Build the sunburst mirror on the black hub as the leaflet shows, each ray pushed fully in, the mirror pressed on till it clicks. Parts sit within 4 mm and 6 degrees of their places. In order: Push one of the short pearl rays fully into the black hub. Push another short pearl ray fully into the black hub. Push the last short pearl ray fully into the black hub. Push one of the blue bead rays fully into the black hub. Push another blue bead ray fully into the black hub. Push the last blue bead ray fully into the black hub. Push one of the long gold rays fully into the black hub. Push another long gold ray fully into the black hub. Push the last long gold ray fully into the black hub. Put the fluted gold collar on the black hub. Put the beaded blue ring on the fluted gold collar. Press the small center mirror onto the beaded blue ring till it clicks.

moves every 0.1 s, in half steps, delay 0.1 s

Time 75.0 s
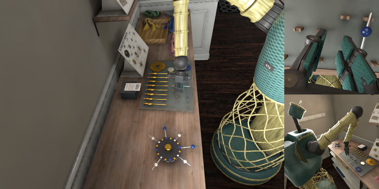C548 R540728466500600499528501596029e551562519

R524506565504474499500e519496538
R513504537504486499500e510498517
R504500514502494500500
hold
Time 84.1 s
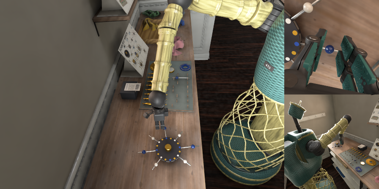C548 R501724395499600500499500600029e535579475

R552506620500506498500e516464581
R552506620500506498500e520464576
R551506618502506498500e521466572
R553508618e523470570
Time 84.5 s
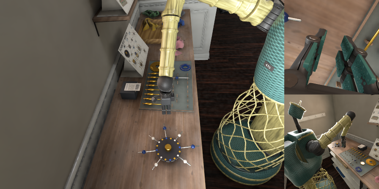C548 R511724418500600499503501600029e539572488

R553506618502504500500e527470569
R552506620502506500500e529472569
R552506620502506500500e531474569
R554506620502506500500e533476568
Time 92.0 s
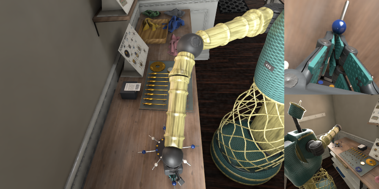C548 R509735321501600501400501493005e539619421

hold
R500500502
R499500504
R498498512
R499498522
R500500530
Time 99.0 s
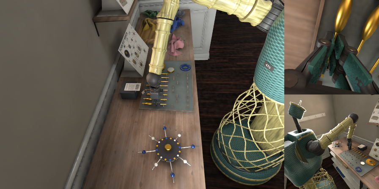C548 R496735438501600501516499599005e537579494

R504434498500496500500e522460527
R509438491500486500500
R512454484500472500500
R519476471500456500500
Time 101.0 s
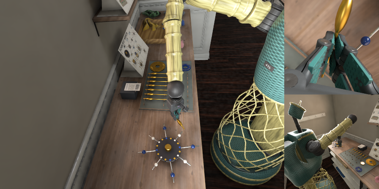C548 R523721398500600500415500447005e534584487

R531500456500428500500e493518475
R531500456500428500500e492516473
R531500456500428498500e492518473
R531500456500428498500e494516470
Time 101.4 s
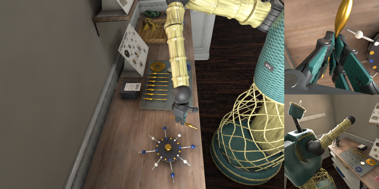C548 R530721388500600500457500410005e532587481

R531500456498430500500e496516468
R531498456498430500500e496514468
R531500456500428500500e496518466
R527508458500432500500e495522464
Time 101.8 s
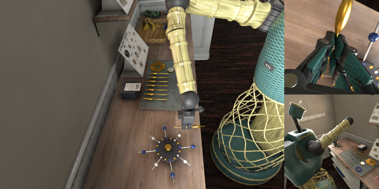C548 R537721378500600500511500401005e531591474

R526520464500442500500e495524464
R519536473500458500500e494532467
R512550484498474500500e493538475
R499548492498488500500e494536483
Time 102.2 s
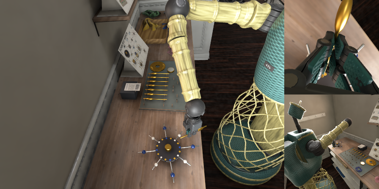C548 R541729372500600500543500410005e530597467

R493540495e494530487
R493524495e497520490
R496510497
R496502499
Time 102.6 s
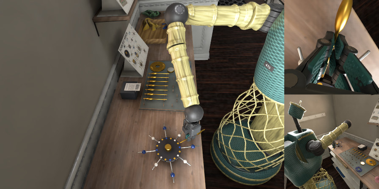C548 R539735371500600500544500410005e529602465

hold
hold
R502500500
hold
hold
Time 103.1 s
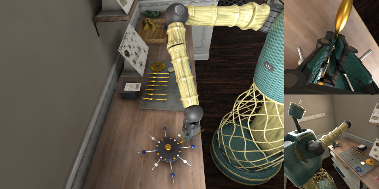C548 R539735371500600500544500410005e529602465

R498500498
R496500497
R489498493
R483498490
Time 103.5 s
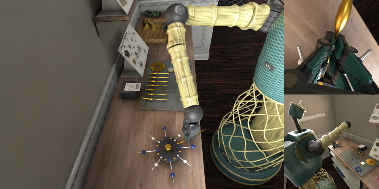C548 R538735371500600500544500410005e529602464

R474500487
R470500486
R472500487e498512498
R478500489e498512498
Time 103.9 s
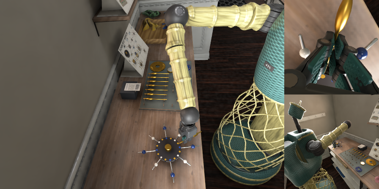C548 R533735368500600500544500410005e529604463

R487500494e499506496
R494500497e500502498
Re500502498
hold
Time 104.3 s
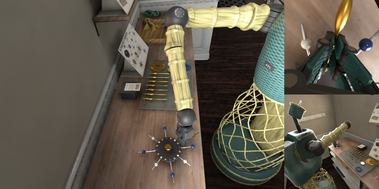C548 R530735367500600500544500410005e529605463

hold
R498500498500500500516
hold
hold
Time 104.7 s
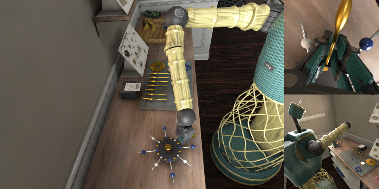C548 R530735367500600500544500410021e529605463

hold
R500494500
R500486500
R500470500
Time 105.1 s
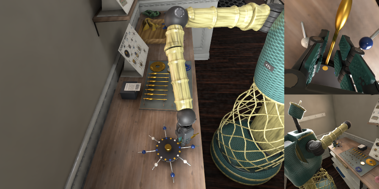C548 R530734367500600500544500410022e529604463

R500448502e504470518
R499440506500508500500e505466524
R494452515500520500500
R489472528500534500500
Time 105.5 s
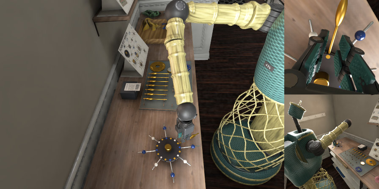C548 R529723368500600500537500407022e530597467

R485488538500550500500e504478530
R482496547500562500505e502484534
R481500553502568500500e503482536
R479500553500570498500
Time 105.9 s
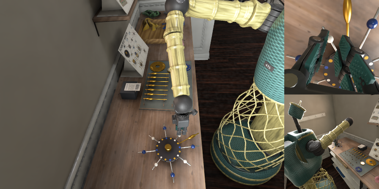C548 R525721379500600500493500400027e531592475

R478500551500570500500
R479500553502568500500e506480533
R481500553500568500500e507484537
R479500553500570500500e509480535
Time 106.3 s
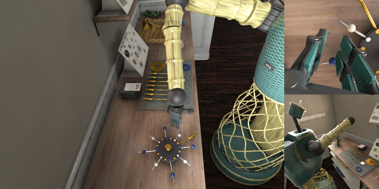C548 R521721390500600500443500418027e532588483

R479498553500570500500e508480533
R481498553500570500500e508480531
R479500555502570500500e510478527
R479500553502570500500e510482527
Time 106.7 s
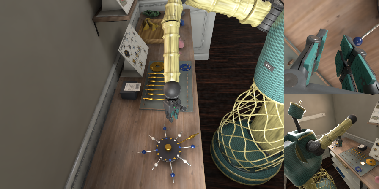C548 R516721402500600500409500459027e534583490

R479500553500570500500
R481498553500568500500
R481498553500570500500e511480523
R478498551502570500500e511482523
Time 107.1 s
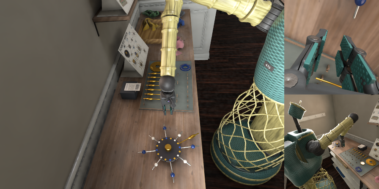C548 R512721414500600500401500512027e537579496

R477498553500570500500e511482521
R479500553500570500500e512478519
R481500553502568500500e510484515
R480500551502568500500e510484515
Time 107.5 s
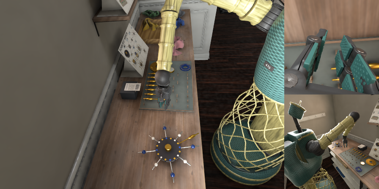C548 R507721426500600500421500561027e539575500

R479500553500570500500e512480515
R479498555500570500500e512480513
R479498553500570500500e511482511
R480500551500568500500e509484509
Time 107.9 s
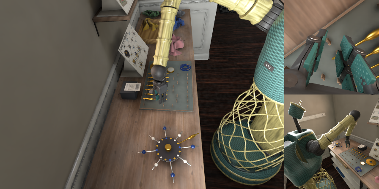C548 R502721438500600500464500593027e542571504

R480500549502566500500e509484507
R482504545502560500500
R486514536500548500500
R491522523500532500500
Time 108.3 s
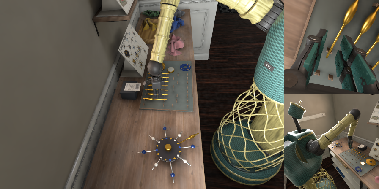C548 R498723448500600500508500600027e543569504

R495530511500516500500
R499530504
R500520502
R500508500
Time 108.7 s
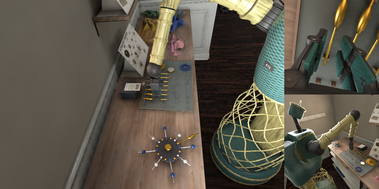C548 R497729450501600500516500599027e541572502

hold
hold
hold
R502506500e498506500
R502514500e494512497
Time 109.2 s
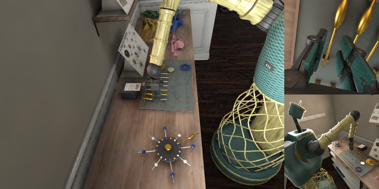C548 R498729450500600500515500599027e541572502

R500528498e489520491
R500536498e486524488
R502530500e491520489
R502516500e495510493
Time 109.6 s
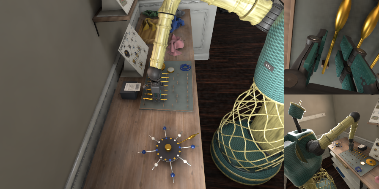C548 R498736450501600500515500599027e538577500

R502506500e498506496
Re498502498
R500500500502500500473
hold
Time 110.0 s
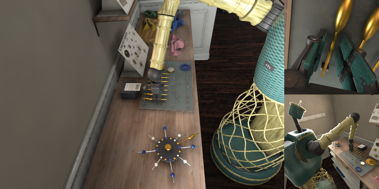C548 R498737450501600501515499599022e538577499

R500500500500500500500
hold
hold
hold
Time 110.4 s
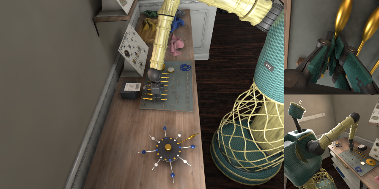C548 R498737450501600501515499599005e538578499

R502490498
R502478498
R502454498
R501436496500504500500e523460521
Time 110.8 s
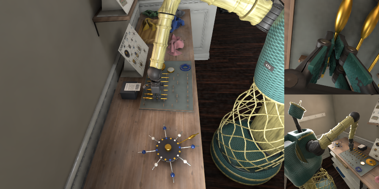C548 R498732449501600501515499599005e540574500

R506436485500514500500e523458509
R512452470500524500500
R518474449500542500500
R523490430500556500500
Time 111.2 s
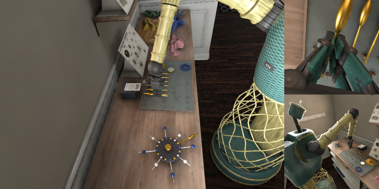C548 R500721443500600500535500594005e544564496

R530498422500564500500e505474395
R532500419500570500500e508478392
R532500417500572500500
R532498417500570500500
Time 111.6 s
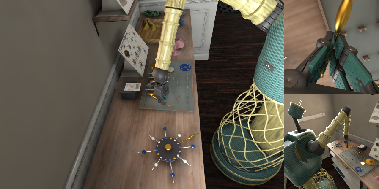C548 R507721426500600501577499563005e546559470

R531498415498570500500
R532500417498570500500e525490400
R532500419500570500500e530494403
R532502419500570500500e534496403
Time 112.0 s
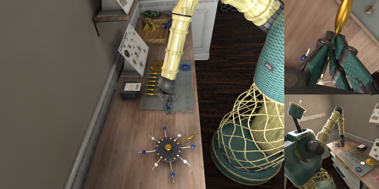C548 R514721407500600501599500514005e552556446

R531508423498564500500e532504407
R526518434498556500500
R518538453500540498500
R509550473500522500500
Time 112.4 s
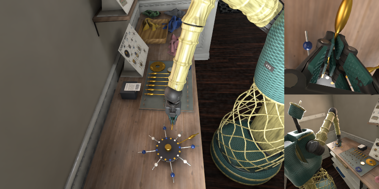C548 R519724394501600501597500475005e557558431

R502550486498510500500
R498540488
R499524490500500500500
R499508494
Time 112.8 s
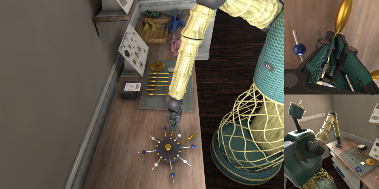C548 R519735390501600500595499468005e555567423

R499502496
hold
hold
hold
R500498498
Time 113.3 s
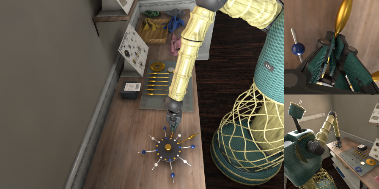C548 R519735390501600500595499468005e555568422

R498498496
R496500488
R493500479
R492500471e499510490
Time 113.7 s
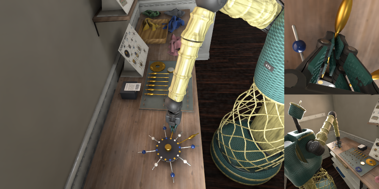C548 R518735387501600500595499468005e556568421

R492500469e499510490
R490500471e500510488
R493500475500500500500e501508490
R496500484
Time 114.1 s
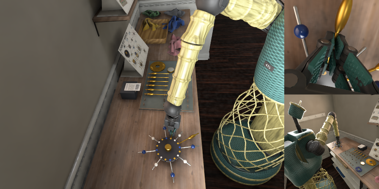C548 R516735381501600501595499468005e555570419

R499500492
R499500496
hold
hold
R499500496500500500516
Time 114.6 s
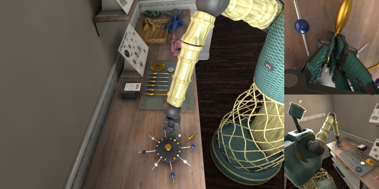C548 R516735381501600501595499468005e556571418

hold
hold
hold
R500494502
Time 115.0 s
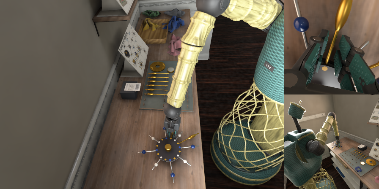C548 R516735380501600501595499468022e556571418

R500484502
R500466502
R500442502500498500500
R498438516500488500500
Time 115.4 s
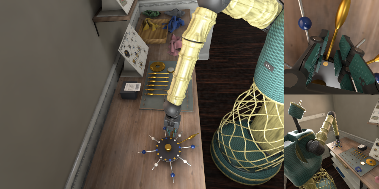C548 R516728380501600501595499468022e558565420

R493454539500476500500
R486476566500460500500e476478578
R480492593500444500500
R476498610500434500505
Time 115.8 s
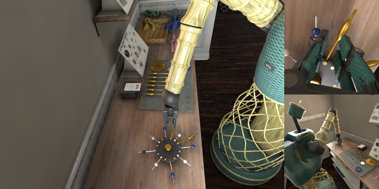C548 R513721394500600501600500498022e554558436

R477500616500428500500
R477500620500426500500e463504634
R477500618502428500500e469508639
R475500620502428500500e477510638
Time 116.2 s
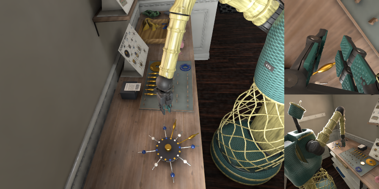C548 R507721420500600500586500552027e547558465

R477500620502426500500e484516641
R477500618502428500500e492518640
R477500616502428500500
R479504604500434500500
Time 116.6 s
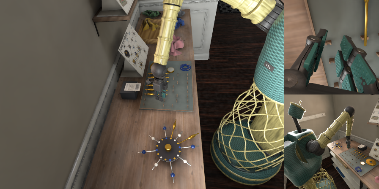C548 R502721447500600500544500590027e545562496

R485510585500448500500
R489522558502464500500e500532563
R494532529502482500500
R497532510502492500500
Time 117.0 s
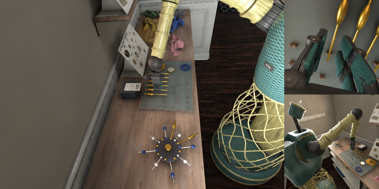C548 R500726460501600500517500599027e545569512

R498522502
R500510498
hold
hold
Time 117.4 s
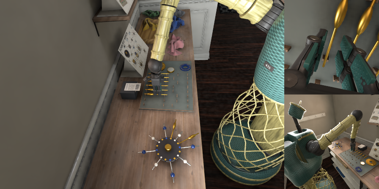C548 R499729461501600501515499599027e543571510

hold
hold
hold
R502498500
R502498498
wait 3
